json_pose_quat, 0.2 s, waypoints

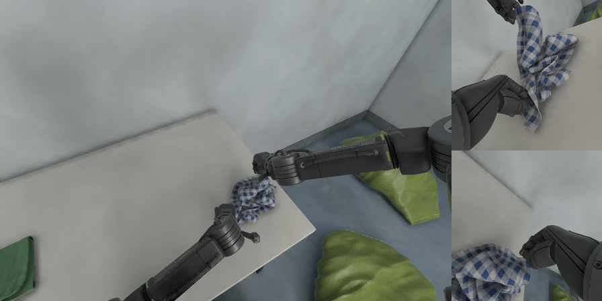R 528 -110 923, 8 2 -100, 96 27 9, 0, tips 13 46 99, 19 46 105, 4 47 105, -11 42 103, -23 43 92. L 408 -13 813, 5 0 -100, -100 -1 -5, 0, tips 12 -51 99, 18 -45 105, 3 -44 105, -11 -43 102, -24 -44 92. Base. Head 0 49. Camera 132 -1 1489, 66 0 -75, 0 -100 0
{"right": {"position": [0.528, -0.110, 0.923], "rotation": [0.026, 0.604, 0.796, 0.035], "gripper": 0.000, "thumb": [0.013, 0.046, 0.099], "index": [0.019, 0.046, 0.105], "middle": [0.004, 0.047, 0.105], "ring": [-0.011, 0.042, 0.103], "little": [-0.023, 0.043, 0.092]}, "left": {"position": [0.408, -0.013, 0.813], "rotation": [0.020, -0.710, 0.704, -0.018], "gripper": 0.000, "thumb": [0.012, -0.051, 0.099], "index": [0.018, -0.045, 0.105], "middle": [0.003, -0.044, 0.105], "ring": [-0.011, -0.043, 0.102], "little": [-0.024, -0.044, 0.092]}, "base": [0.000, 0.000, 0.000], "head": [0.000, 0.850]}

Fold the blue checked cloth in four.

{"right": {"position": [0.528, -0.110, 0.922], "thumb": [0.018, 0.070, 0.081], "index": [0.016, 0.025, 0.093], "middle": [0.004, 0.035, 0.099]}, "left": {"position": [0.408, -0.013, 0.812], "thumb": [0.013, -0.041, 0.105], "index": [0.017, -0.041, 0.105], "middle": [0.003, -0.040, 0.106], "ring": [-0.011, -0.038, 0.102], "little": [-0.023, -0.040, 0.091]}}
